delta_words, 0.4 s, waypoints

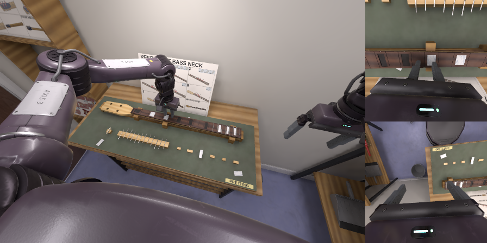R 379 372 199, 0 100 0, -96 0 27, 110. L -75 591 467, 0 100 0, -94 0 34, 30. Base. Head 16 54. Camera 676, 0 82 58, 100 0 0

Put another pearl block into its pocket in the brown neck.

R right 0 L right 69 away 11 cw 21 open 11 B500500500
